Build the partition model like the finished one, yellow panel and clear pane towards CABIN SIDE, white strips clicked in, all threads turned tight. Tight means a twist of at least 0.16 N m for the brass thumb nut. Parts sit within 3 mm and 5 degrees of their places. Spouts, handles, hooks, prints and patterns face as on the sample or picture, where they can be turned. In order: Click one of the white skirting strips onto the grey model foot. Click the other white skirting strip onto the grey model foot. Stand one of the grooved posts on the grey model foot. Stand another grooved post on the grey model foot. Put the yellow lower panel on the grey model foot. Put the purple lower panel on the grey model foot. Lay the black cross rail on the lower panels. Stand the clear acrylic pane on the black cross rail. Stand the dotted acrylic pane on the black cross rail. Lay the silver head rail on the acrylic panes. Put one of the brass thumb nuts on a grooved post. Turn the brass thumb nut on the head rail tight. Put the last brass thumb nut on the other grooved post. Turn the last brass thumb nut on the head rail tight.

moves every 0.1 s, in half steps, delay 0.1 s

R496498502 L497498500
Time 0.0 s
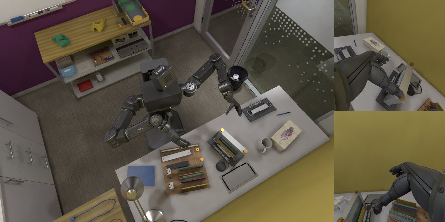C564 R523773337585553502518473405081t513490603i518589604m503590605r489590602l476588586e412780339 L608799384485557419402479503081t513510603i518411604m503411605r489410602l476412586e589790493

R496496502 L497494500
R497486500e500488500 L497486503e500488500
R499474502e500474500 L497474503e500474500
R497458503e500460500 L497458503e499458502
R497446503e500450500 L496444502e501452498
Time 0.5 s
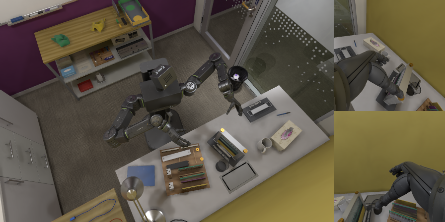C564 R523770337585553502518474405081t513490603i518589604m503590605r489590602l476588586e412779339 L608796384485557419402479503081t513510603i518411604m503411605r489410602l476412586e589789493

R496436502e502446501 L497436500e504448495
R497442500e502448501 L497440500e503450497
R497448500e500452500 L499450502e501454498
R497452503e500452500 L497450503e500454500
R497452503e500452500 L496452502e500452500
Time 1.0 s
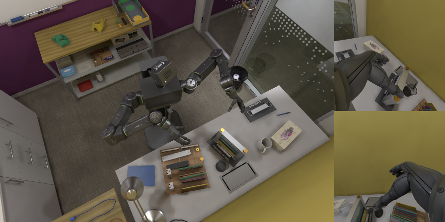C564 R523758337585553502518474405081t513490603i518589604m503590605r489590602l476588586e413768339 L608784384485557419402479503081t513510603i518411604m503411605r489410602l476412586e589779492

R497452503e500454500 L496452502e500452500
R496456502e500458500 L497456500e500454500
R496456502e501458498 L499454502e501458498
R496452502e500454500 L499450502e501454498
R496450502e500452500 L496450502e501454498
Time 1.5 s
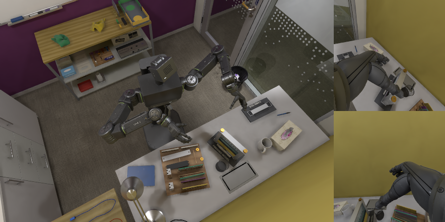C564 R523749337585553502518474405081t513490603i518589604m503590605r489590602l476588586e413758339 L608775384485557419402479503081t513510603i518411604m503411605r489410602l476412586e589769492

R496452502e500452500 L496452502e500452500
R497452500e501452498 L496452502e500452500
R499448502e501448498 L496446502e500448500
R499446502e501448498 L499446502e500446500
R497446503e500448500 L499446502e500446500
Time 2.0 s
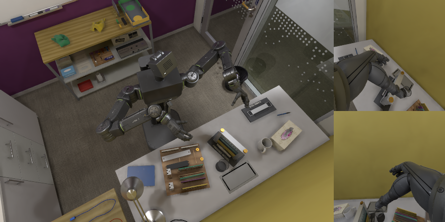C564 R523739337585553502518474405081t513490603i518589604m503590605r489590602l476588586e413748339 L608764384485557419402479503081t513510603i518411604m503411605r489410602l476412586e589759492

R496450502e500450500 L499450502e500450500
R496456502e498454499 L496456502e499450502
R496466502e498462499 L496466502e497456503
Re498476499 L496480502
hold
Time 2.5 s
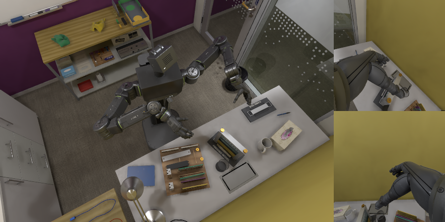C564 R523729337585553502518474405081t513490603i518589604m503590605r489590602l476588586e412738339 L608756384485557419402479503081t513510603i518411604m503411605r489410602l476412586e589748493

hold
hold
R478500492500506500500 L498504490503506497500
R454504481500512500500 L495512478506514492500
R422512462500520500500 L491524457510524488500
R398518448500526500500 L487532443513532485500
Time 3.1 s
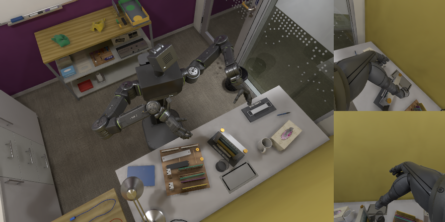C564 R521729336585553499516473405081t513490603i518589604m503590605r489590602l476588586e410737340 L608756382483558420402480506081t513510603i518411604m503411605r489410602l476412586e590746492

R383520441500530500500e406526539 L486540432515538481500
R377522439500534500500e404524548 L484548428515540481500
R376522437500534500500 L480554427515540481500
R376524437500534500500 L477558427515540481500
R376524437500534500500 L474562427514542480500
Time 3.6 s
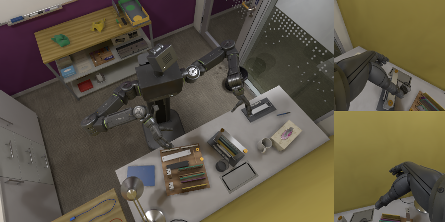C564 R498734322583553481495474404081t513490603i518589604m503590605r489590602l476588586e391743348 L605765369472569433405490530081t513510603i518411604m503411605r489410602l476412586e599747480

R376524437499534502500 L471566428514542480500
R374522436499534502500 L467572429514542480500
R374522436500536500500e440520564 L462576433512542482500
R376522437500536500500 L458580435512542482500
R377522436500536500500 L454582439510542482500
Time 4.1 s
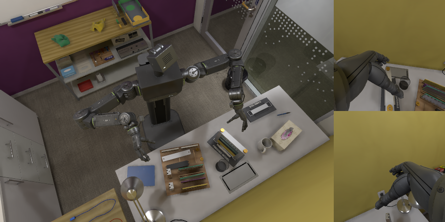C564 R472739308576553462472473408081t513490603i518589604m503590605r489590602l476588586e376750360 L599780354464580451418497557081t513510603i518411604m503411605r489410602l476412586e608752463

R378524437500534500500 L449586443510544482500
R377524436500534500500 L445588445510544482500
R377524436500534500500 L439592448508544484500
R377522436500536500500 L435594450507544482500
R380522438500534503500 L430596456505544484500
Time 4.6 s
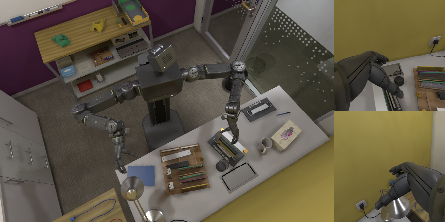C564 R446744293565552444450474417081t513490603i518589604m503590605r489590602l476588586e367753372 L589799341462588470440501580081t513510603i518411604m503411605r489410602l476412586e612761447

R386520441499532502500 L426598461505544484500
R404518450500528500500 L424596466504544485500e490546427
R425514462500522500500 L425592472501542486500e486546432
R455508479500514500500 L434576480500536487500
L447560485500528490500
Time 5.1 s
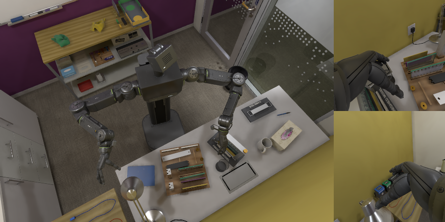C564 R424748280551553432434474430081t513490603i518589604m503590605r489590602l476588586e365755376 L574820333465593486468503595081t513510603i518411604m503411605r489410602l476412586e611772431

L469534493
L484516497
L496504502500502500500
hold
L500498503
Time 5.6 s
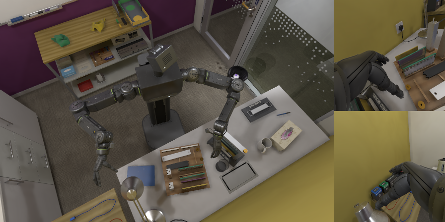C564 R421749278549553430432473432081t513490603i518589604m503590605r489590602l476588586e365755377 L567828331468594490481504598081t513510603i518411604m503411605r489410602l476412586e609776426

hold
hold
hold
R501496506 L500496503
hold
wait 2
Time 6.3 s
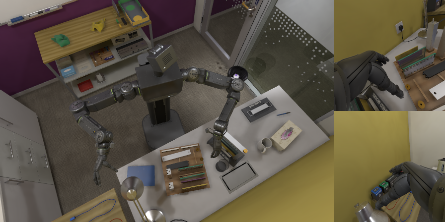C564 R421749279549553430432473432081t513490603i518589604m503590605r489590602l476588586e365755377 L567828331468594490481503598081t513510603i518411604m503411605r489410602l476412586e609776426

hold
L496496505497500495500
L492494506493498489500
R500498503 L487494507488496480500
L481494508484494472500
L478496508481494466500
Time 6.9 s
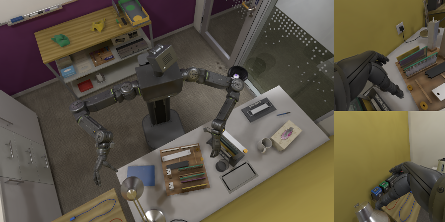C564 R421749279549553431432473432081t513490603i518589604m503590605r489590602l476588586e365755377 L566827331475596486480509598081t513510603i518411604m503411605r489410602l476412586e609776426

L477496509479494465500
L477498509481494466500
L478498508481494469500
L481500508484494472500
L487498507486496479500
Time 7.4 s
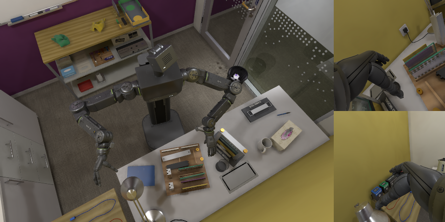C564 R421749279549553431432473432081t513490603i518589604m503590605r489590602l476588586e365755376 L562827332499596473480527594081t513510603i518411604m503410605r489410602l476412586e607781424

L491500505493496487500
hold
hold
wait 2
L502498501
B499500500
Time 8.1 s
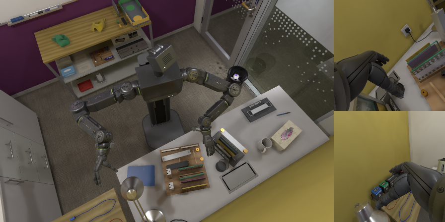C564 R421749279549553431432473432081t513490603i518589604m503590605r489590602l476588586e365755376 L561827333508595469480532593081t513510603i518411604m503410605r489410602l476412586e606784423

B491497498
B477492494
B463488490
B453485488
B450484488
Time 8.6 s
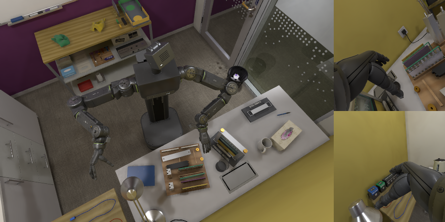C564 R412749289547553430430473433081t513490603i518589604m503590605r489590602l476588586e358755387 L553827340507595469482532593081t513510603i518411604m503410605r489410602l476412586e601784429

B454485489
B465489491
B480494495
L509506492
hold
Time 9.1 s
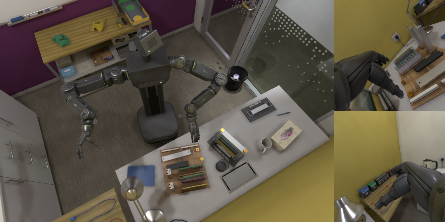C564 R395748310545552428428473436081t513490603i518589604m503590605r489590602l476588586e345755408 L538826356506595468485532593081t513510603i518411604m503410605r489410602l476412586e588784442

hold
hold
hold
hold
hold
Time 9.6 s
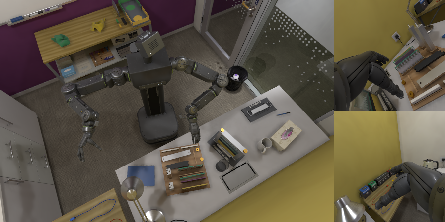C564 R396749308545553428428473435081t513490603i518589604m503590605r489590602l476588586e345755409 L539826355506595468485532594081t513510603i518411604m503410605r489410602l476412586e588784442

hold
hold
hold
hold
hold
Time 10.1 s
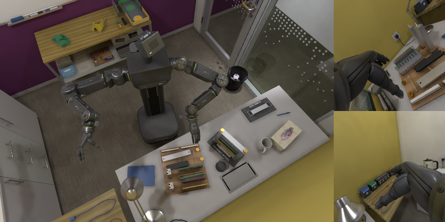C564 R397749308545553428428473435081t513490603i518589604m503590605r489590602l476588586e345755408 L539827355506595469485532594081t513510603i518411604m503410605r489410602l476412586e588784442

hold
L491498505502500501500
L484498507503500503500
L484496507
hold
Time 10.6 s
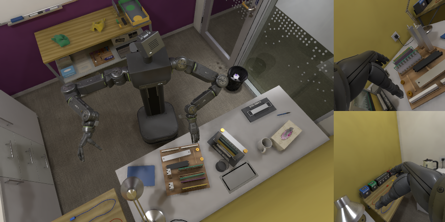C564 R397749308545553428428473435081t513490603i518589604m503590605r489590602l476588586e345755409 L537826355505595470485531594081t513510603i518411604m503410605r489410602l476412586e588785442

hold
hold
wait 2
Li501500500r500507501l500501501
Lm501500500r500532497l501517506
Li502500500m502500500r501553476l505544499
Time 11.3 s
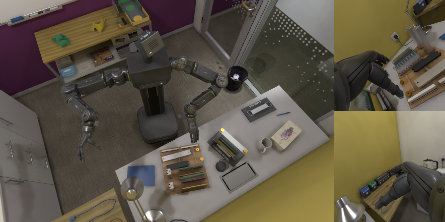C564 R397749308545553428428473435081t513490603i518589604m503590605r489590602l476588586e345755409 L536826355505595470485531594081t513510603i518411604m503410605r489415603l476413586e588785441

Lr502546460l506552476
Lr501522459l504534460
Ll501511469
Lr500500493l500499486
Lr500500498l500500496
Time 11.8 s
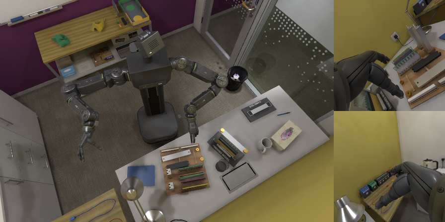C564 R397749308545553428428473435081t513490603i518589604m503590605r489590602l476588586e345755409 L536826356505595470485531594081t513511603i520411604m505411605r491466557l482467554e588785441

L505500497t500495501i500508501m500506500r500500498l501500497
L519500487503498500500t500489501i500514501m500511500
L526500480513498500500t500488501i500513500m500512500
L525500479526498503500t500488500i500511500m500512500
L517512483536500506500t500488500i500512500m500512500
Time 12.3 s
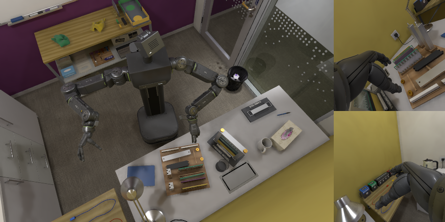C564 R397749308545553428428473435081t513490603i518589604m503590605r489590602l476588586e345755409 L539827353505596474484527595063t513499605i520425605m505422605r491466556l482467550e588784441

L511534486539502509500t500488500i500512500m500512500
L508564491536502506500t500488500i500512500m500512500
L505592497526500506500t500489500i500511500m500512500
L503608500516500503500t500490500i500505500m500508500e480532484
L502616501t500497500i500504500m500505500
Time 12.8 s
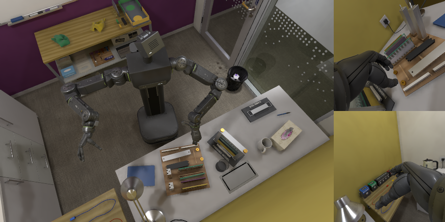C564 R396749308545553428428473435081t513490603i518589604m503590605r489590602l476588586e345755409 L541838351500600498484502599028t513482605i520443605m505441605r491466555l482467550e585785435

L500614503503500500500t500496500m500503500
L500614503t500496499i500503499m500503499
L500602503t501484495i499508497m500508497r500499498l500500498
L502588504t500497499i500501499m500502499r501500500l500500499
L502562504t501491497i499504499m500504498r500500499l500500499
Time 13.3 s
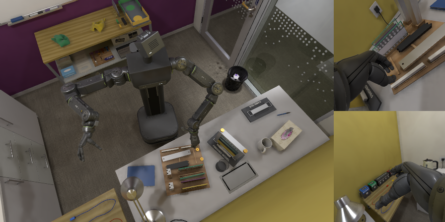C564 R396749308545553428428473435081t513490603i518589604m503590605r489590602l476588586e345755409 L541862351500600501484499599008t513470602i519450604m505449604r491466554l482467549e580794433

L500534503t499507503i501495502m500496502r500500501l500500501
hold
Lt499507502
L500498503
hold
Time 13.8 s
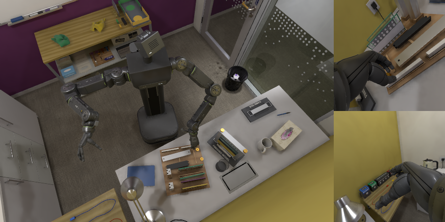C564 R396749308545553428428473435081t513490603i518589604m503590605r489590602l476588586e345755409 L541868351500600500484500599018t512476604i520445605m505445605r492466555l482467550e578797433

L500502503
L500518503
L500536503
L500544503
L500542503
L502528501
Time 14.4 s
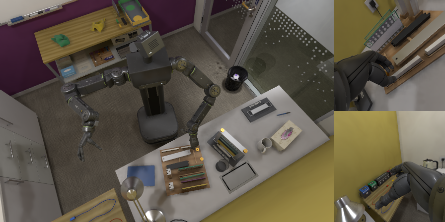C564 R396749308545553428428473435081t513490603i518589604m503590605r489590602l476588586e345755409 L541872352500600500484500599018t512476604i520445605m505445605r492466555l482467550e577800433

Le495502493
hold
L500500503
hold
hold
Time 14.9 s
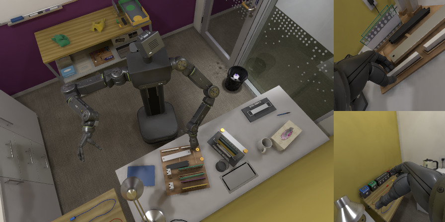C564 R396749308545553428428473435081t513490603i518589604m503590605r489590602l476588586e345755409 L541876352500600500484500599018t512476604i520445605m505445605r492466555l482467550e575801432

Lt500495500i500506500m500505500
hold
Lt500495500i500506500m500506500
Lt500496500i500506500m500506500
Li500506500m500506500
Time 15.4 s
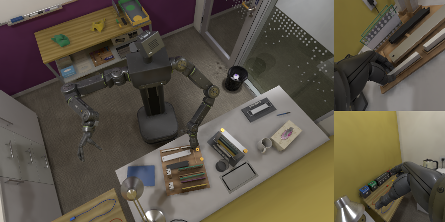C564 R396749308545553428428473435081t513490603i518589604m503590605r489590602l476588586e345755409 L541876352500600500484500599009t512472605i520451606m505451606r492466555l482467550e575801432

Lt501496499i499503499m500502499
Lt502487495i498505497m500504496r500500498l500500498
Lt503479492i497508496m499507495l501500498
Lt502479491i498510495m499509495r500500497
Li498512495m499510495l501500498
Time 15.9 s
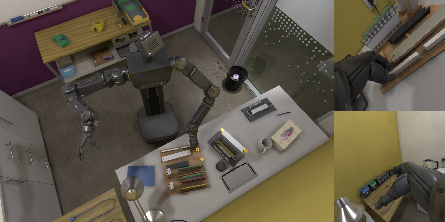C564 R396749308545553428428473435081t513490603i518589604m503590605r489590602l476588586e345755409 L541876352500600500484500599005t513470604i520452606m505452605r492466554l482467549e575801432

Lr500500498
Lr500500498l500500498
Lr500500498l500500498
hold
L500496503r500500498l500499498
L502484501
L502466501
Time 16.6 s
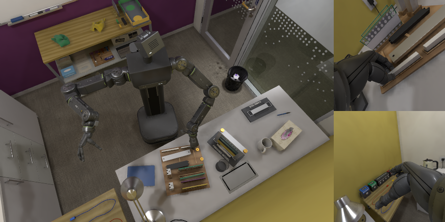C564 R396749308545553428428473435081t513490603i518589604m503590605r489590602l476588586e345755409 L541876352500600500484500599005t512469604i521452605m505452605r492466550l482466545e575801432

L502438501r500499498l500499499
L500414503
L500390503
L500374500e533444501
L500366503i497511496r500499499l500500499e531440497
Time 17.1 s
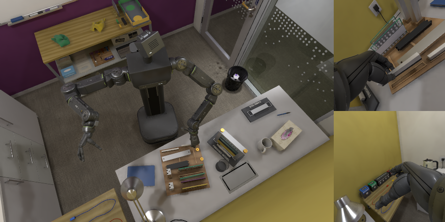C564 R397749308545553428428473435081t513490603i518589604m503590605r489590602l476588586e345755409 L541861352500600500483500599005t512470604i521453605m505452605r492465547l482465543e580795434

L502362501
L503362503
L507360504
L521364506
L536370509
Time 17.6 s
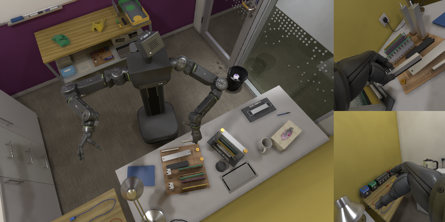C564 R396749308545553428428473435081t513490603i518589604m503590605r489590602l476588586e345755409 L542832352500600500484500599005t512469604i521453606m505452605r492465547l482465542e586783434

L564386513
L589406518502498501500
L610434523
L623458526502498501500e527454571
L629480528e521462572
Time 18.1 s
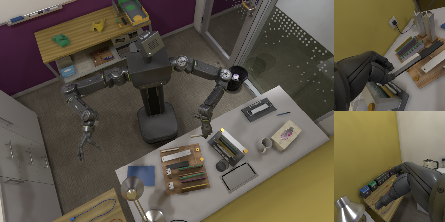C564 R397749308545553428428473435081t513490603i518589604m503590605r489590602l476588586e345755409 L558812355499600501483499599005t512469604i521453606m505452605r492465547l482465542e592772442

L625492527e517466565
L605498523
L580498519501498498500
L550498512
hold
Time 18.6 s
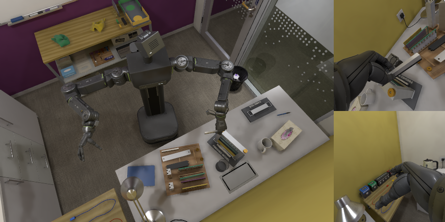C564 R397749308545553428428473435081t513490603i518589604m503590605r489590602l476588586e345755409 L580810360499600501482499598005t512469604i521453606m505452605r492465547l482465542e595766455

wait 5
L499500502
hold
L497500503
hold
hold
